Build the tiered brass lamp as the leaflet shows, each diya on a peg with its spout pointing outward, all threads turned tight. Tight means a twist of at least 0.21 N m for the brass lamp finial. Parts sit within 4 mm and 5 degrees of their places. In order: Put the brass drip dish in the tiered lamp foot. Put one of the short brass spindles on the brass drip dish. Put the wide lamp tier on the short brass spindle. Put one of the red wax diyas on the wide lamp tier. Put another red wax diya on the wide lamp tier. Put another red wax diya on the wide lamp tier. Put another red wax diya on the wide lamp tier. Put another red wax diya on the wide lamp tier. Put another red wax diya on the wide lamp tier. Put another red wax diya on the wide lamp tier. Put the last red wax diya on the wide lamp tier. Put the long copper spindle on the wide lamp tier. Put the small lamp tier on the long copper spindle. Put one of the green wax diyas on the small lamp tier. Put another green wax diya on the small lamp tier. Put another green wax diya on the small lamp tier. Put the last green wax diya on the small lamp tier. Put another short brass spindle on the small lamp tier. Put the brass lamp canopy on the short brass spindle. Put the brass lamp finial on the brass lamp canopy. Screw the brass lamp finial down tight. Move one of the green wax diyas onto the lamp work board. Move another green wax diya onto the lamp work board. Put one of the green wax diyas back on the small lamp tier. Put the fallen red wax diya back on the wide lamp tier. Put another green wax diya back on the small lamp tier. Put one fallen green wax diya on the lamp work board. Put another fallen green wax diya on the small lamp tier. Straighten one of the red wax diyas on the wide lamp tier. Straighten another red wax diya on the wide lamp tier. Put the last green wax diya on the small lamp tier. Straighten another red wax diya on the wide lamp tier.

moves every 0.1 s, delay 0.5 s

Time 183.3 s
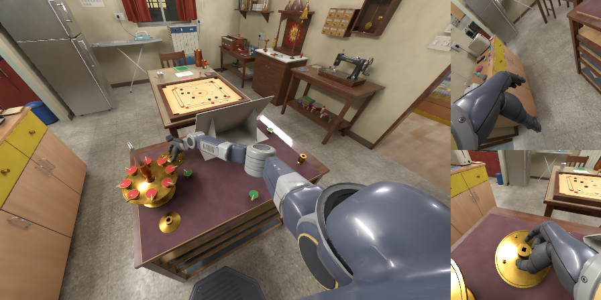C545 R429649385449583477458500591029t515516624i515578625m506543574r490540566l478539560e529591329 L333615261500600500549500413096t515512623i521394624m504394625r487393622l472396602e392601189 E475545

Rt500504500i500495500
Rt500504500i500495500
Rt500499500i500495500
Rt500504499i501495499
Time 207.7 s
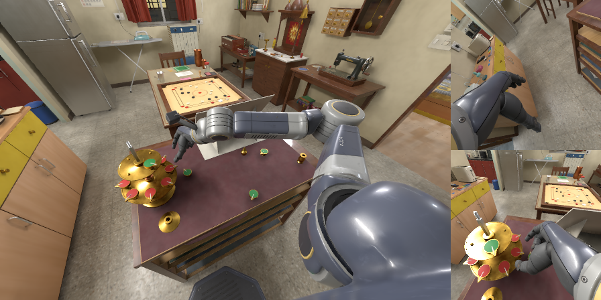C545 R459595343448583480464500593033t515513624i515580625m506543574r490540566l479540559e575556330 L333614261500600500549500413096t515512623i521394624m504394625r487393622l472396602e391601190 E475545

R544519523507485492500e513515488
R544519523508485492500e511515489
R545519523508486492500e510516489
R545518523508486493500e508515490
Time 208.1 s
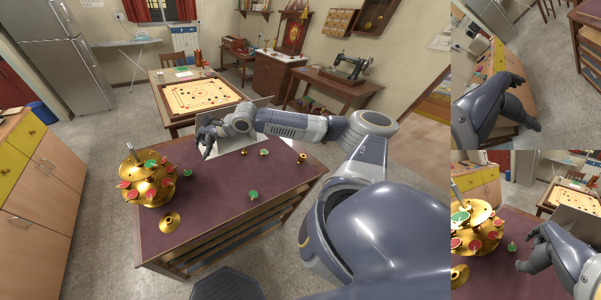C545 R479604353464590477445499584033t515513624i515580625m506543574r490540566l479540559e589559321 L333615261500600500549500413096t515512623i521394624m504394625r487393622l472396602e391601190 E475545

R545519522509486494500e506515491
R545519522509485494500e505513492
R545519522509485494500
R545519523510486495500
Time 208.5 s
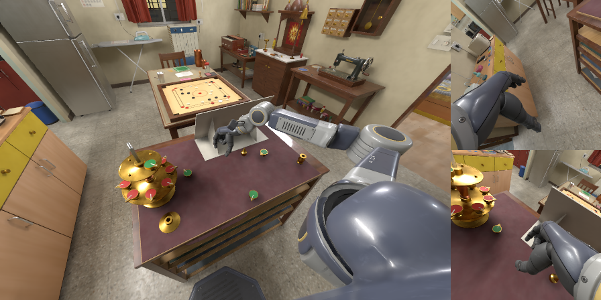C545 R499613364480596480429500570033t515513624i515580625m506543574r490540566l479540559e596565315 L333615261500600500549500413096t515512623i521394624m504394625r487393622l472396602e391601190 E475545

R545519523510486495500
R545519522510486495500e498510499
R544520521510486496500e497508501
R543521520510486497500e495510502
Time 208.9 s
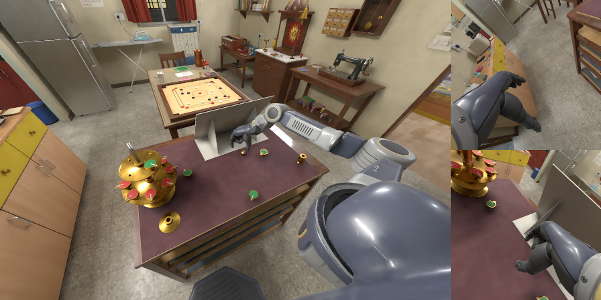C545 R519622374492599489415499553033t515513624i515580625m506543574r490540566l479540559e599572311 L333615261500600500549500413096t515512623i521394624m504394625r487393622l472396602e391601190 E475545

R533520516508489498500
R521518510505493498500
R511510504
hold
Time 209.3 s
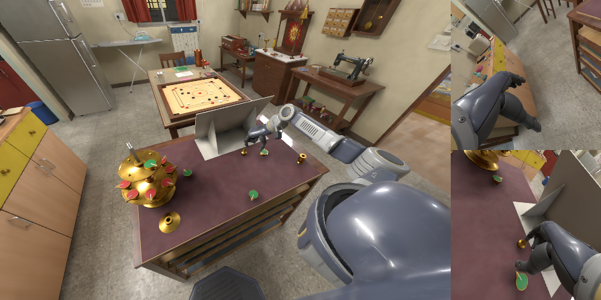C545 R539630385500600502406499535033t515513624i515580625m506543574r490540566l479540559e599578309 L333615261500600500549500413096t515512623i521394624m504394625r487393622l472396602e391601190 E475545

R500499499501500500500
hold
hold
R500499500e496507501
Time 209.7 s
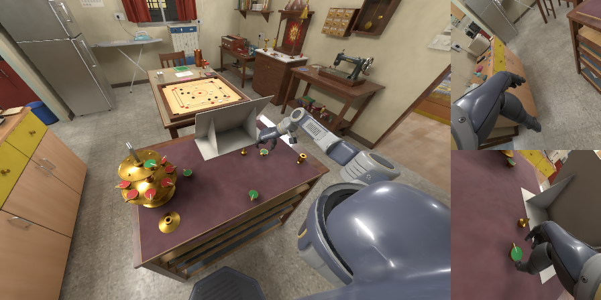C545 R553639392502599513402499519033t515513624i515580625m506543574r490540566l479540559e596583310 L333615261500600500549500413096t515512623i521394624m504394625r487393622l472396602e391601189 E475545

Re492517500
Re489522500
Re488521500
Re487520500
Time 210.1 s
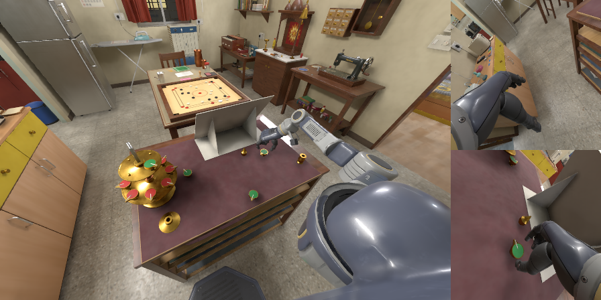C545 R554640393502599514402499518033t515513624i515580625m506543574r490540566l479540559e596583310 L333615261500600500549500413096t515512623i521394624m504394625r487393622l472396602e391601190 E475545

Re486519501
Re484519502
Re483517502
Re483515503
